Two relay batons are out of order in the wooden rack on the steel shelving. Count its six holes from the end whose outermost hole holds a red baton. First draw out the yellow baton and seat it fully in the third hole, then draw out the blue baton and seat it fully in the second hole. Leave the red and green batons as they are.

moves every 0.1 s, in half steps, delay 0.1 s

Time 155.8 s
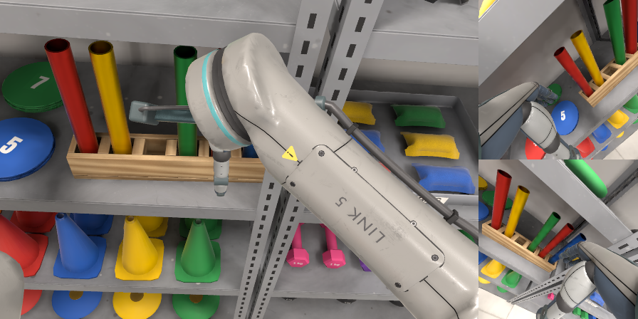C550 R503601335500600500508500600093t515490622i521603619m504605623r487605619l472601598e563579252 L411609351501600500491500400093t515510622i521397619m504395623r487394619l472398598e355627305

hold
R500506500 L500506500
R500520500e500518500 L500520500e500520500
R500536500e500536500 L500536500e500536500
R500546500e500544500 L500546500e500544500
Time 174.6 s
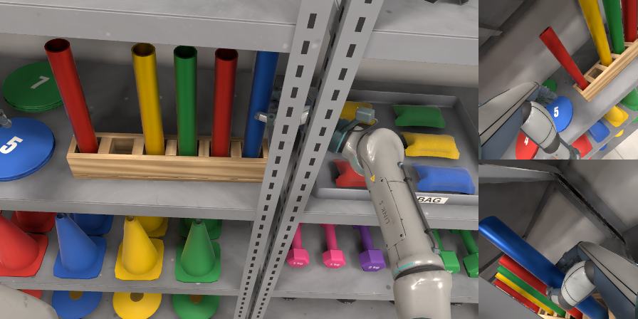C550 R519623384401501489489500599031t515523622i521570623m504570623r487569620l472565608e568629278 L411625351501600500491500400093t515510622i521397619m504395623r487394619l472398598e355641305

R500478500
hold
hold
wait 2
Re496486500
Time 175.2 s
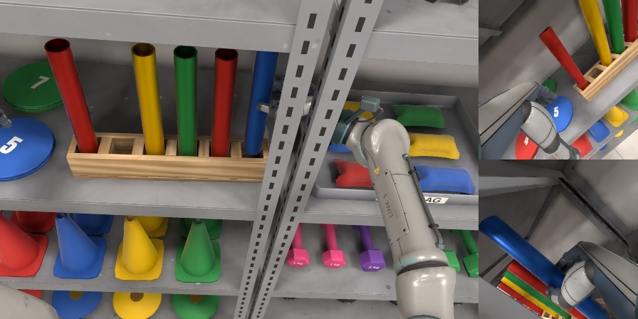C550 R519620384401501489489500599031t515523622i520570623m504570623r487569620l472565608e567628278 L411625351501600500491500400093t515510622i521397619m504395623r487394619l472398598e355642305

Re491474499
Re489472500
Re487472500
R504500499e489474500
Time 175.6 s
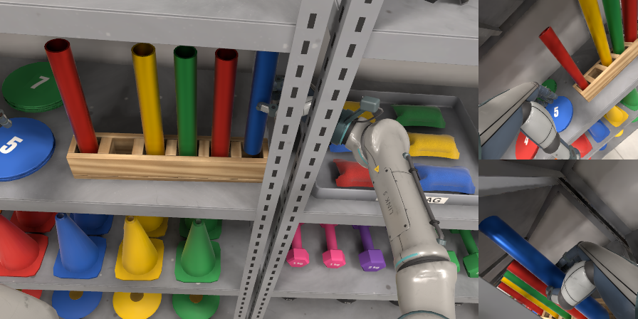C550 R519620384401501489489500599031t515523622i520570623m504570623r487569620l472565608e565622278 L411625351501600500491500400093t515510622i521397619m504395623r487394619l472398598e355642305

R522498496501504497500e500484494
R544496492501506497500t500517496i500490499m500495499l500499500e509492484
R565496484501510497500
R573498479501512497500
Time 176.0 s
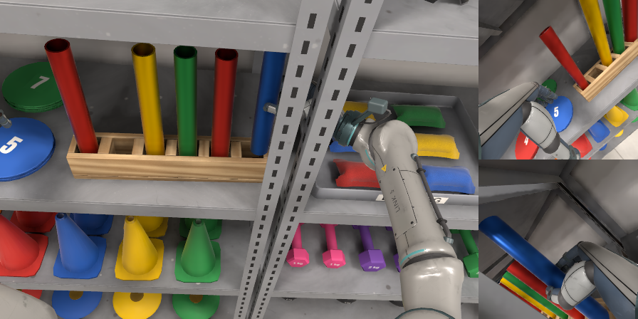C550 R525620383400502493493499600032t515523622i521570623m504570623r487569620l472565608e567619275 L411625351501600500491500400093t515510622i521397619m504395623r487394619l472398598e355642305

R577500473502512499500
R575500467500512500500
R575500455500512500500
R574500440500512500500
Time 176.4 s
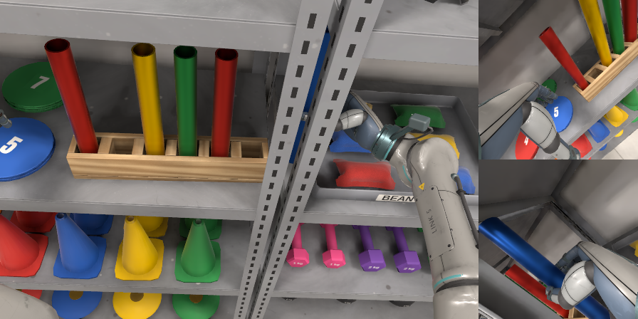C550 R543620377400503503503499600032t515523622i521570623m504570623r487569620l472565608e574619264 L411625352501600500491500400093t515510622i521397619m504395623r487394619l472398598e355642305

R565500429500512500500
R549500420500512500500
R527500417500510500500
R501500418500506500500
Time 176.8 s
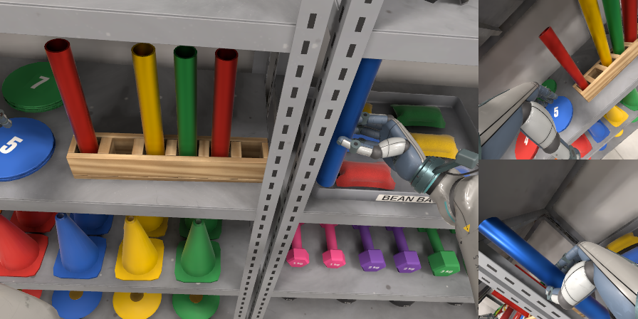C550 R556620362401503513513499599032t515523622i521570623m504570623r487569620l472565608e582619244 L411625351501600500491500400093t515510622i521397619m504395623r487394619l472398598e355642305

R472500425500504500500
R447500432500506500500
R423498443
R407498458500504500500t499517495
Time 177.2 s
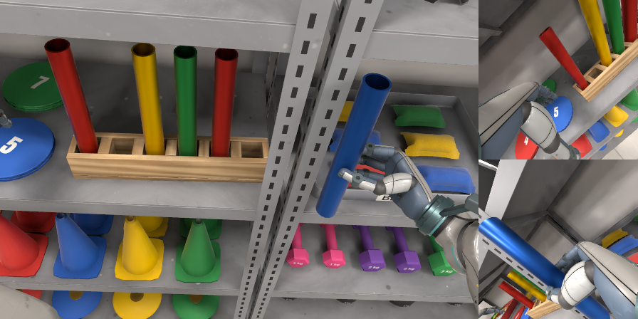C550 R549620346402502518518499598032t515523622i521570623m504570623r487569620l472565608e584623225 L411625351501600500491500400093t515510622i521397619m504395623r487394619l472398598e355642305

R397500475499504498500
R394502491499506498500
R396502501500508500500
R398500508500510500500
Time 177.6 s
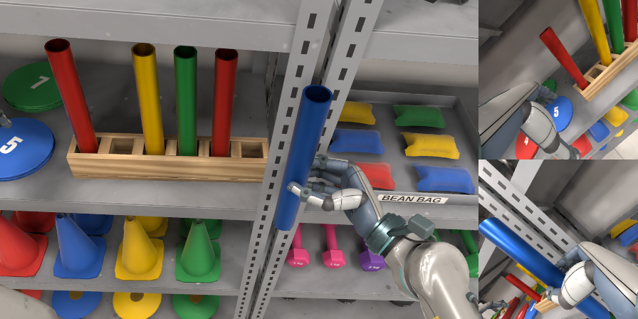C550 R526620341403503522522499598031t515523622i521570623m504570623r487569620l472565608e584623222 L411624351501600500491500400093t515510622i521397619m504395623r487394619l472398598e355641305

R408500515500512500500
R416502521498516501500
R418504526498520501500
R417502529499524498500e504522580
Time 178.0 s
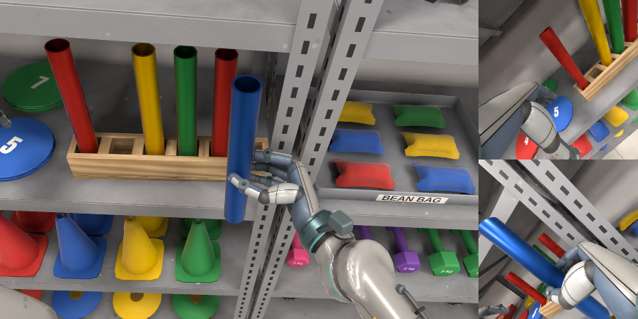C550 R506620345405503532532499595031t515523622i521570623m504570623r487569620l472565608e585624233 L411625351501600500491500400093t515510622i521397619m504395623r487394619l472398598e355641305

R414500532500530500500e489498596
R411494536501536502500e471474611
R415494534501538502500
R419496530503538501500
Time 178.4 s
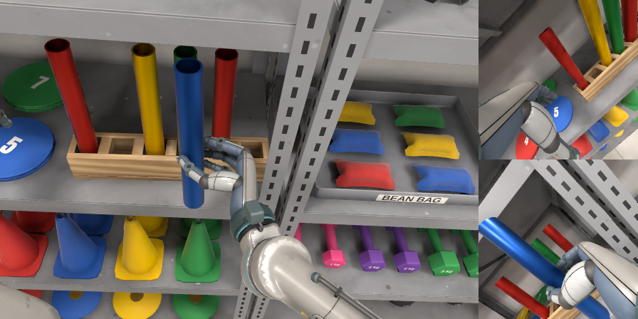C550 R487620353415504553553499585031t515523622i521570623m504570623r487569620l472565608e579620255 L411625351500600500491500400093t515510622i521397619m504395623r487394619l472398598e355641305

R424498531503538501500
R430498530500538500500
R434498529500538500500
R438498530500538500500
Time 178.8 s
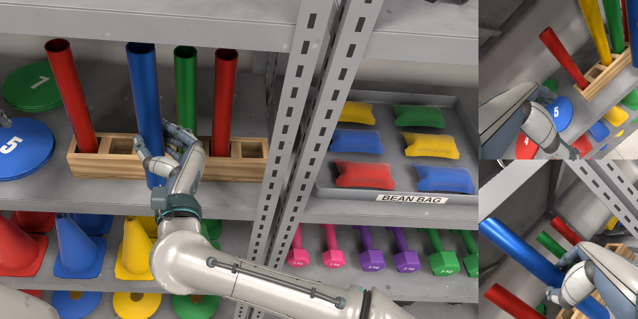C550 R471620360433503574574499567031t515523622i521570623m504570623r487569620l472565608e557605275 L411625352500600500491500400093t515510622i521397619m504395623r487394619l472398598e355641305

R444498534500538500500
R449498536500536500500
R458498537500532500500
R469498537500528500500
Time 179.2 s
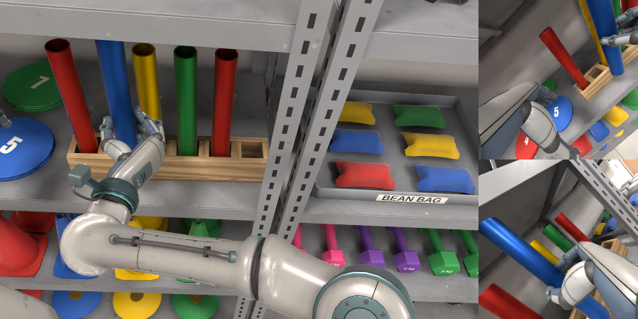C550 R459620368455503589589499545031t515523622i521570623m504570623r487569620l472565608e531598284 L411625351500600500491500400093t515510622i521397619m504395623r487394619l472398598e355641305

R477498534501524502500
R482500532501520502500
R488500530500516500500
R491498527499514498500
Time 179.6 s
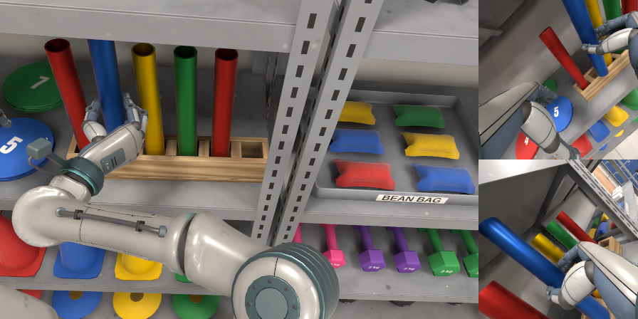C550 R455620375471503596596499529031t515523622i521570623m504570623r487569620l472565608e516599287 L411625351501600500491500400093t515510622i521397619m504395623r487394619l472398598e355641305

R494498524500512500500e471518515
R495498521500508500500e480522516
R497502514500504500500e488514509
Re494504502
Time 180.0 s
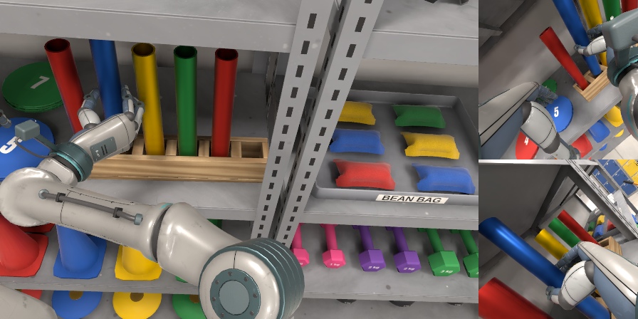C550 R453620381479503598598499521031t515523622i521570623m504570623r487569620l472565608e511602290 L411625351501600500491500400093t515510622i521397619m504395623r487394619l472398598e355642305

hold
hold
hold
hold
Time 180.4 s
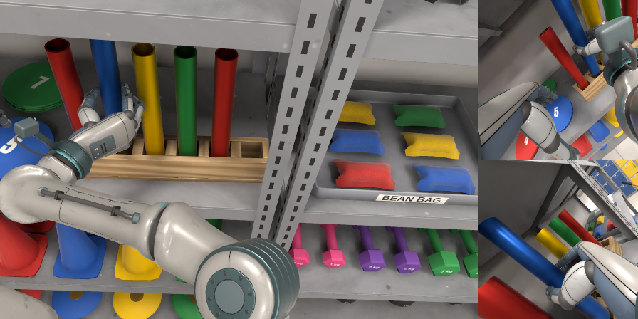C550 R453620381479503598598499521031t515523622i521570623m504570623r487569620l472565608e511602290 L411625351501600500491500400093t515510622i521397619m504395623r487394619l472398598e355642305

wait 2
Re505508507
Re513524518
Re518538525
Re518542525
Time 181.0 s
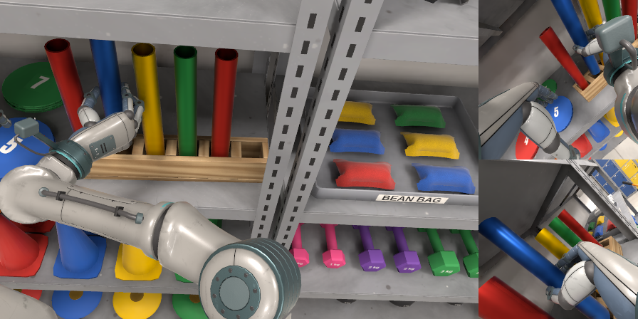C550 R453620381479503598598499521031t515523622i521570623m504570623r487569620l472565608e514607293 L411624351501600500491500400093t515510622i521397619m504395623r487394619l472398598e355642305

Re516546526
R499502503502500499500e510538520
R495506504506500498500e499520509
R495506504506500498500
